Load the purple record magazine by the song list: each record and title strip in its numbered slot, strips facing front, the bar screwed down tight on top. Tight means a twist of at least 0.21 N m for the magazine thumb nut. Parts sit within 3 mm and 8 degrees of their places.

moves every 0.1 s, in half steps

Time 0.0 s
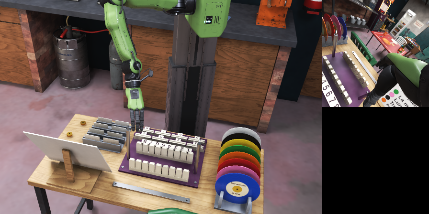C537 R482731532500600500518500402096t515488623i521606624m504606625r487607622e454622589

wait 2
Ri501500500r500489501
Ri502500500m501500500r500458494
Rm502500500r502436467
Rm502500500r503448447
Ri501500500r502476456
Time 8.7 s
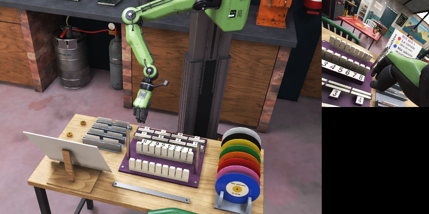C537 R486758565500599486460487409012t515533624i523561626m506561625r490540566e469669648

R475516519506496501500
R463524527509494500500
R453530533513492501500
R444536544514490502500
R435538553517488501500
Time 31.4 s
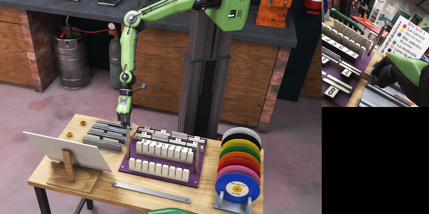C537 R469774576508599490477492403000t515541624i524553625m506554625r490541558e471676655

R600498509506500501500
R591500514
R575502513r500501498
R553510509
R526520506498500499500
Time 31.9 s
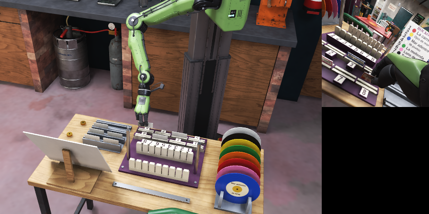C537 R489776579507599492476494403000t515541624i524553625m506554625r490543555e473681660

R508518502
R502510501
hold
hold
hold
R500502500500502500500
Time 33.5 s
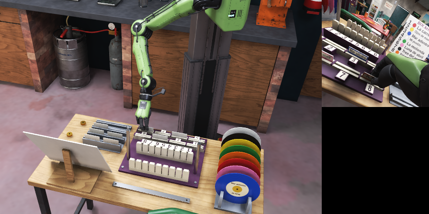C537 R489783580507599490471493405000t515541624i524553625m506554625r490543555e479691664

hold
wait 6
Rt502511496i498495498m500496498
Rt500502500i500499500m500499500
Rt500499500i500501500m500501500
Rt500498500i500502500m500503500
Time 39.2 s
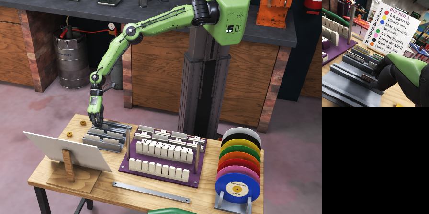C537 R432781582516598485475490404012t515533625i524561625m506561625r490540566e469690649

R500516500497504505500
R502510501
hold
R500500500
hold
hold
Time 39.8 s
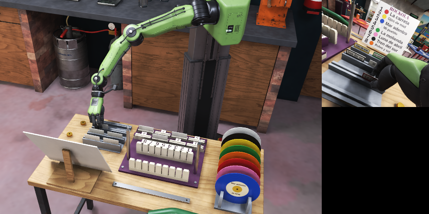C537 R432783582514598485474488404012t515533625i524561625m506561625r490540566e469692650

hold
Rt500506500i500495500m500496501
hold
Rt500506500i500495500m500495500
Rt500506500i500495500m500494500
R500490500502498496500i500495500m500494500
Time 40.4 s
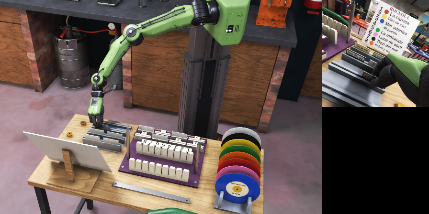C537 R432783582514598485474488404001t515540625i524555626m506555626r490540566e469692650

R498474499505494494500t501503499i500498499m500499499
R509464491507492490500t501510496i499497498m500498497r500500499
R529466481507490486500t502517493i498495497m500495496r500500497
R556476466508490484500t502519492i498493497m499492496
R580486456508490484500t502517493i498492497r500500497
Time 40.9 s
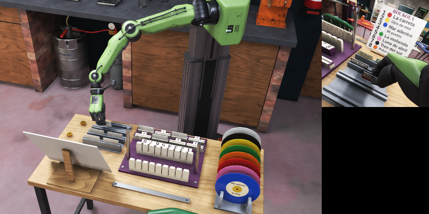C537 R438775578525597491480496402000t515542624i523554625m507555625r490540563e467684645

R599494449508492484500t502516494r500500497
R609498447504494486500
R614498450502496490500r500500497
R619496454499498493500
R621494459495500496500r500501497
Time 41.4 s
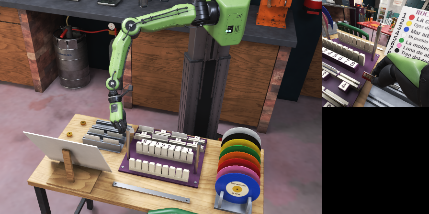C537 R468774565535593497485502401000t515542624i523554625m506554625r490540559e467677639

R623492465492502498500
R624492472488504501500
R625488479482506505500r500501498
R627484484476508509500
R627482489474512514500
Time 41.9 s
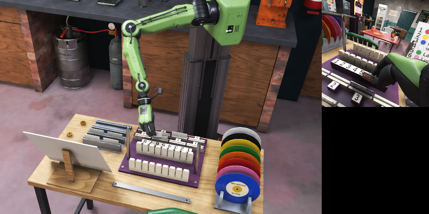C537 R502771557532593482481488403000t515542624i523554625m506554625r490542556e468685643

R624484490477514516500
R620490488483512517500
R618496485495510515500
R614504483507508514500
R606510481515504509500
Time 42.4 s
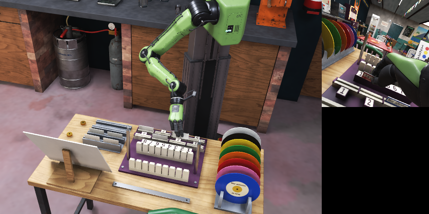C537 R533769554516594470473475407000t515542624i523554625m506554625r490542556e495728655

R591514485519500507500
R567520489518496504500
R537526496513498501500
R514526498505500498500
R504514500501500498500
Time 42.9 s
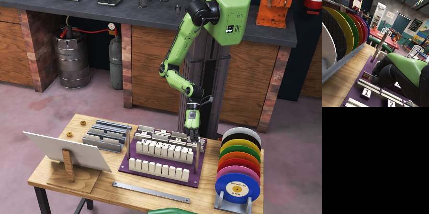C537 R548775551513598483475486404000t515542624i523554625m506554625r490542556e517741651

hold
R500500500500500500500
hold
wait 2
R501504503502500501500
R503508504504498502500
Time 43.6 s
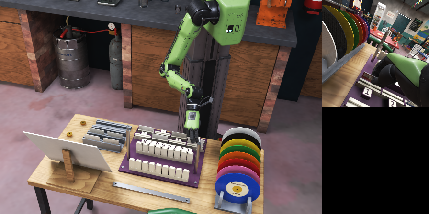C537 R548775551513598483475487404000t515542624i523554625m506554625r490542556e518741651

R503510504
R501510503502498501500
R501512503
R502512501
R500512500502500501500
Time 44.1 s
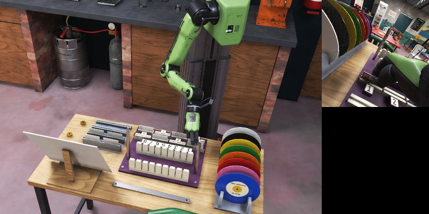C537 R549778552513598485476488404000t515542624i523554625m506554625r490542556e519742651

R500510500t501516494r500501500
R500510500
R500506500
R501502498
hold
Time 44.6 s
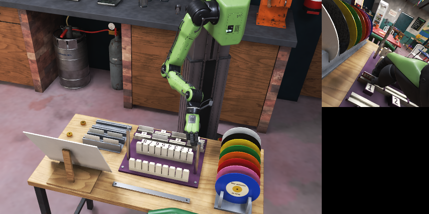C537 R549780552512598486477489403000t514542624i523554625m506554625r490543556e519742651

hold
Rt501515494
Rt501507498i499496499m500496499
R500500500500500500500t500499500i500501500m500501500
Rt500498500i500502500m500502500
Rt500498500i500503500m500503500
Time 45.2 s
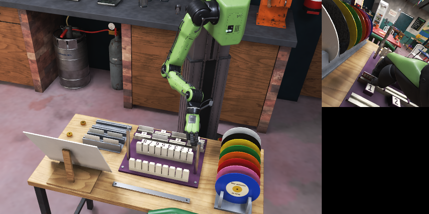C537 R549780552512598486477489403001t514540625i523556625m506556625r490543556e520742651

Rt500497500i500504500m500504500
Rt500493500i500505500m500505500r500499503
Rt501494500i500503500m500503500r500498506
Rr500497507
Rr500499506
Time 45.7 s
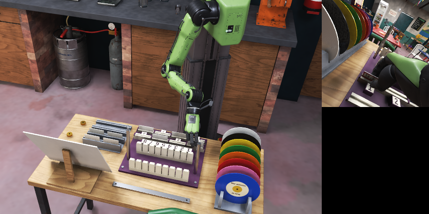C537 R549780552512598486477489403012t515534625i523560625m506561625r490540562e519742651

Ri501500500r500499504
Rr500500503
hold
R500488500
R500474500499502502500
R490464502498502504500m501500500
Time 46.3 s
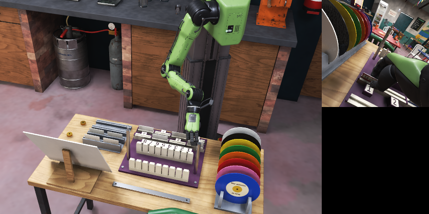C537 R549778552512598486476489404012t515534625i524560625m506561625r490540566e519742651

R471462504496504505500
R444470507494506508500
R417482507492506512500
R396492509492506512500
R384498507492506512500
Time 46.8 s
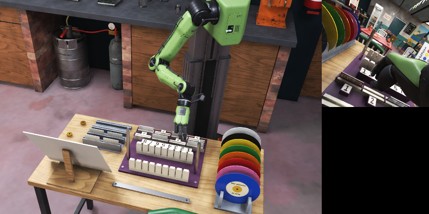C537 R531771553503598479473481406012t515534625i524560625m507561625r490540566e500732652

R380502506494506513500
R378506505497504512500
R378506505499502511500
R380506506503502508500
R378504505504502506500
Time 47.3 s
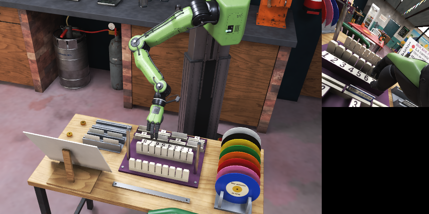C537 R498773555493597478472477407012t515534625i524560625m507561625r490540566e475704650

R377502502506500505500
R381498495506498505500
R381492486505498504500
R386486480
R395482479500498500500
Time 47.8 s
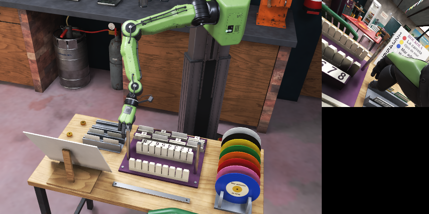C537 R465771552490598481474480406012t515534625i524560625m507561625r490540566e468681640

R410482484496496500500
R428488488494496499500
R453500496491498500500
R483516499492498503500
R500520500495500502500
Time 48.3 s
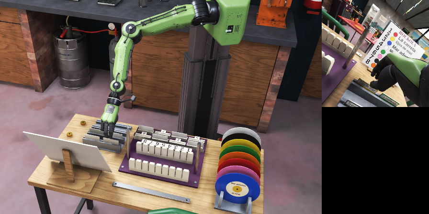C537 R449770549491597476477475406012t515534625i524560625m507561625r490540566e469686641

R504510500497500501500
hold
hold
R497508501497500501500
R496516500496500500500
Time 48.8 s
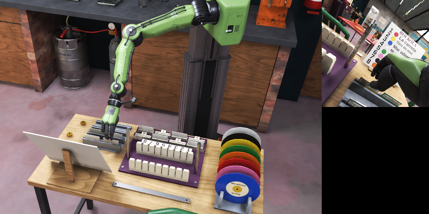C537 R449772549491596474477473406012t515534625i524560625m507561625r490540566e470689642

R497522501496500500500
R499526502495500502500
R502524501
R502516501
R501508498
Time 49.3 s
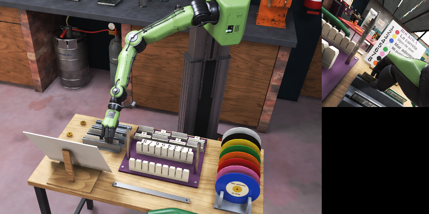C537 R449778549490595471478469408012t515534625i524560625m507561625r490540566e473698644

hold
R500500500500500500500
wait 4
R501498498
hold
hold
hold
Rt500505500i500495500m500495500
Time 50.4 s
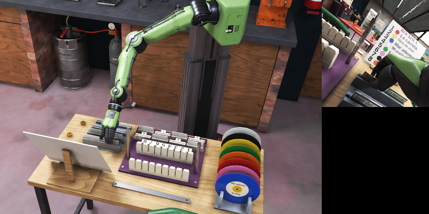C537 R449778549490595470477469408012t515534625i524560625m507561625r490540566e473699644

hold
Rt500505500i500495500m500495500
Rt500505500i500495500m500494500
Rt500505500i500495500m500494500
Rt500504498i499498499m499498499
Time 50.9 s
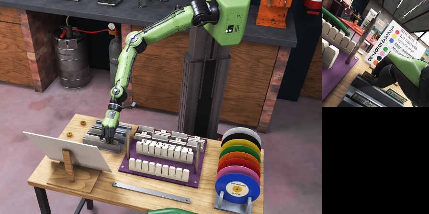C537 R449778549490595470477469408000t515538625i525554626m507553626r490540566e473699644

Rt501511496i498497498m499497497r500500498
Rt502517493i498495497m499495496r500500497
R500490500t502517493i498494497m499493496
R498472499504500500500i498492497m499492496r500500497
R512466499509500500500r500500497
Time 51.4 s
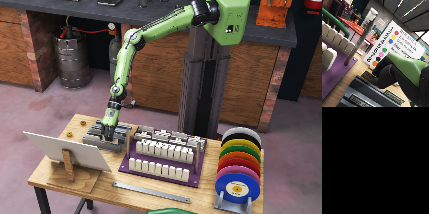C537 R448775549490596473477471407000t515541624i523554625m506553625r490540562e471695644

R535470501511498501500
R565480502512498503500r500500497
R596490507511498505500
R615494510506496505500i499493497r500501497
R624490509
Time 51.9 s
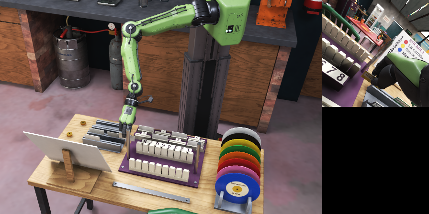C537 R468771551487597480480478405000t515541624i523553625m505553625r490540559e468684641

R628486509496498503500
R629486508495500502500r500501499
R627488507495500497500
R626490504
R622494504502500496500t501515494r500501499
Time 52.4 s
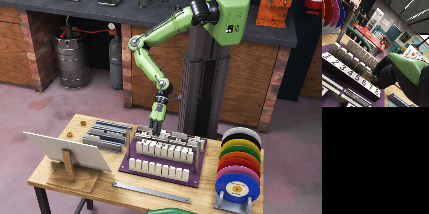C537 R502768553487596477480474405000t515541624i523553625m505553625r490542557e476706649

R616500506505502494500
R602508508510502494500
R580522513512500493500
R553532514512500493500
R524534509509500495500
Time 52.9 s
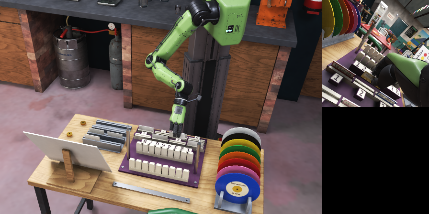C537 R527772556493599486478485404000t514541624i523553625m505553625r490543556e498731651

R509528504504500495500
hold
hold
hold
R500502500
R499508502
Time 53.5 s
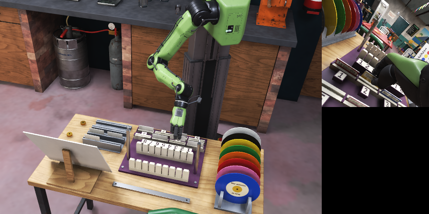C537 R528775556494599487478486404000t514541624i523553625m505553625r490543556e501732652

R499512502499500497500
R499510502497500496500
R499510502499500497500
R500512500
R500512500501500498500
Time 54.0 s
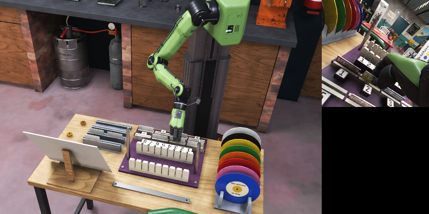C537 R528778557496599487477486404000t514541624i523553625m505553625r490543556e501733653

R500510500
R500510500
R501506503
hold
hold
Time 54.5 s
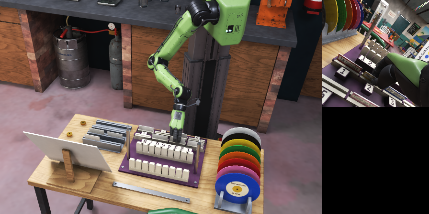C537 R528780557497599487477486404000t514541624i523553625m505553625r490543556e502733654

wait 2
Rt500510497i499496499m500496498
Rt500502500i500499500m500499500
Rt500499500i500501500m500501500
Rt500498500i500502500m500503500
Rt500497500i500504500m500504500
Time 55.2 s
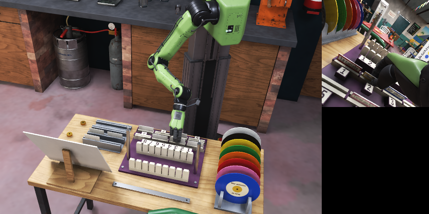C537 R528780557497599487477486404001t514539624i523554625m506554625r490543556e501733654

Rt500496500i500504500m500504500
Rm500504500r500499502
Rt501497500i500503500r500499505
Rr500499505
Ri500502500m501501500r500499506
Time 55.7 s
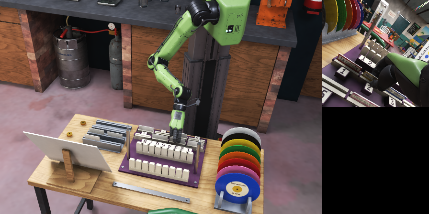C537 R528780557497599487477486404010t515534624i523559625m506559625r490542559e501733654

Rt500499500r500499505
Rr500499504
R500494500
R502478501r500500501
R496466500496502503500r500500501
